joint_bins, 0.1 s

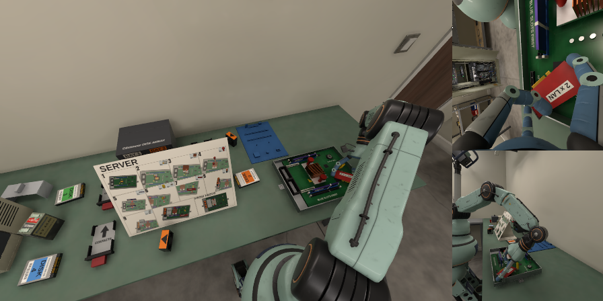R joints 53 61 64 -10 95 -9, 221 -415 61, -61 41 -68, 48 -50 -72, 109, tips 0 28 100, 67 38 147, -71 41 146. Torso joints 300. Base. Camera 43 190 695, 59 -17 -79, -27 -96 0

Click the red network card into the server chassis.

128 128 128 128 128 128 194 128 128 128 128 128 128 128 128 128 128 128 128 128
